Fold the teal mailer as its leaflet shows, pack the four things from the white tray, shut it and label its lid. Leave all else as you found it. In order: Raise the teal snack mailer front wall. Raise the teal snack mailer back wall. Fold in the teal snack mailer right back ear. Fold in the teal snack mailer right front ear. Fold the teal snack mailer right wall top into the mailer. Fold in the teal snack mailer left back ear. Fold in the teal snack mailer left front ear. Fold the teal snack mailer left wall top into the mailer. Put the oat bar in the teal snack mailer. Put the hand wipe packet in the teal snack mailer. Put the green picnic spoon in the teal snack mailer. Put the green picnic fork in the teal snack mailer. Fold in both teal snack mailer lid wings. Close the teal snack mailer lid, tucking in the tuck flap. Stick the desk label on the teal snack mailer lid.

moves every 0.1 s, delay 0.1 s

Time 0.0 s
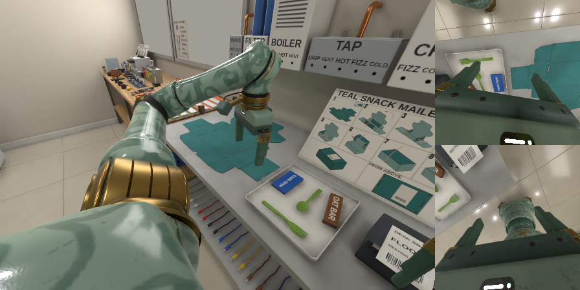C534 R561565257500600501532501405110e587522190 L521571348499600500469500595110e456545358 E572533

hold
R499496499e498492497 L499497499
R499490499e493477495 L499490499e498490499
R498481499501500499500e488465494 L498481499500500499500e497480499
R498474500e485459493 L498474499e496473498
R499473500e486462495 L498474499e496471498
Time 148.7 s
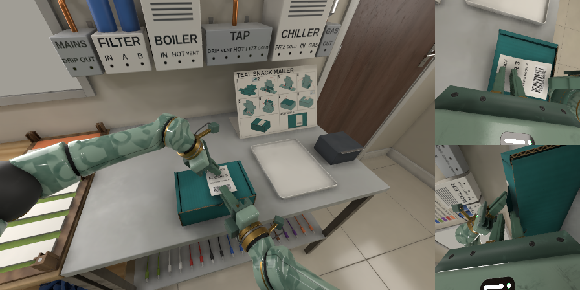C542 R504606320453506588501600494014e593612238 L501612340552585513525500403012e419556285 E486542

R506497491502500501500 L500507498
R508496489 L501500494
R510494490503500501500 L503493487
R518490495504500502500 L505493479
R527488503505500503500e523485494 L506499475
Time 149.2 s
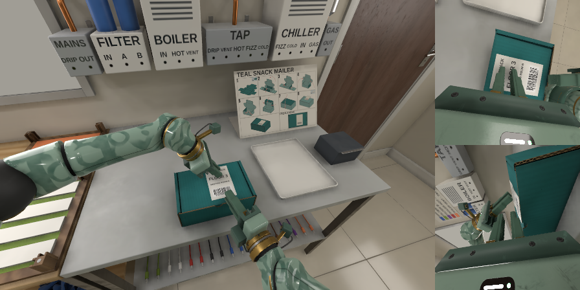C542 R510603315453501588499600499014e599608232 L502610335551585513525500403013e417554284 E486542

R539491513504500502500e531479501 L504509482
R546494521e537474507 L502513492
R549496526 L500510498
R549498527 L500506498
R547499527 L501499494
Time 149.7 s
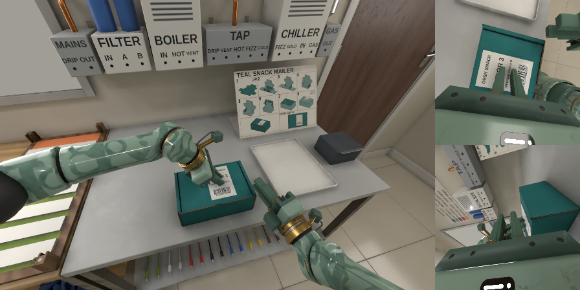C542 R533600326452497588497600502014e617594236 L503612331551585514525501403013e415556283 E486542

R543499525500502501500 L503492487
R533498519 L505492480
R522499512 L506499476
R511500506 L504509482
L502513492
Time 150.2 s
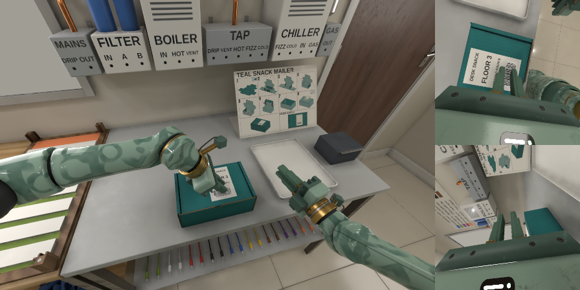C542 R547599334453497588497600502014e624585237 L505612322551585513525500403013e413555282 E486542

L500509498
hold
hold
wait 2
R500500500500500500540 L500493499499500501540
R500500500500500500540 L496480498499500501540
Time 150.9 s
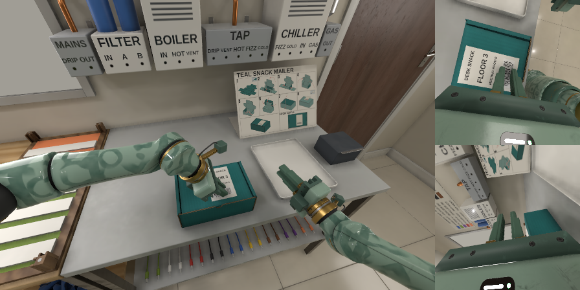C542 R547599334453497588497600502014e624586237 L506612322551585514525501403013e413555282 E486542

R500499500500500500537 L483470496500500500539
L467471491
L457475489
L455478488
L454478488
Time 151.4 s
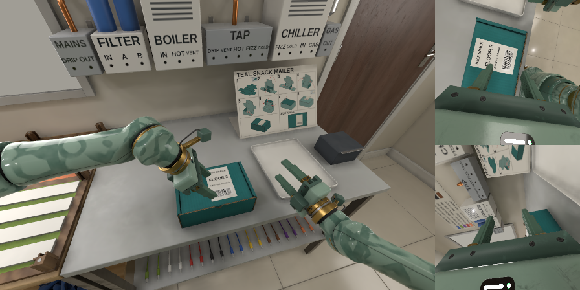C542 R547599334453497588497600502059e624585237 L491599318551585514525501403060e397547275 E486542

L453478488
L453478488
L456480489
L472487493
hold
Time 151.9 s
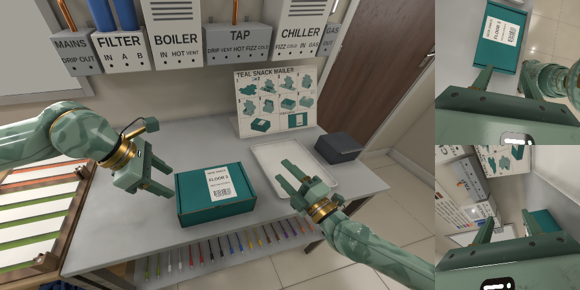C542 R547599334453497588497600502059e624585237 L468588312551585514525501403060e382542260 E486542

hold
hold
hold
hold
R500500499
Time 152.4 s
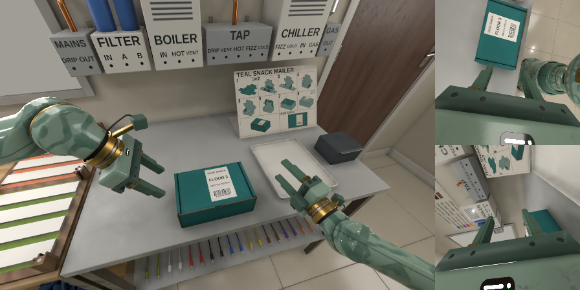C542 R547599334453497588497600502059e624586237 L467588312551585513525500403060e382542260 E486542

hold
R500499499
R500499499
hold
hold
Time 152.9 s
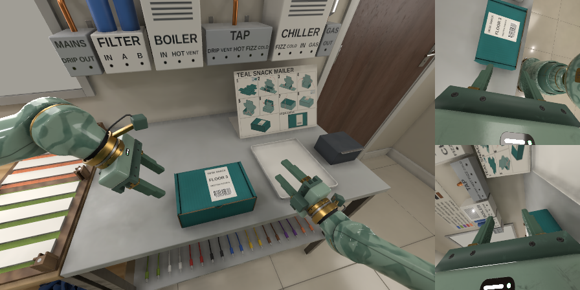C542 R547599334453497588497600502059e624585237 L467588312551585513525500403060e382542260 E486542

hold
hold
hold
hold
hold
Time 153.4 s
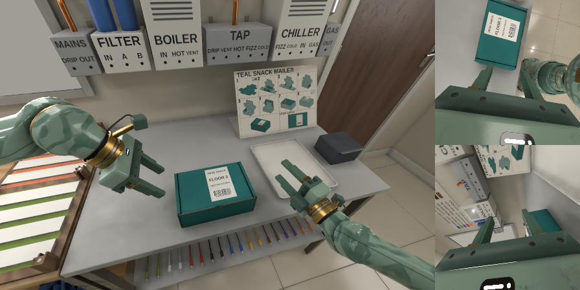C542 R547599334453497588497600502059e624585237 L467588312551585513525500403060e382542260 E486542

done
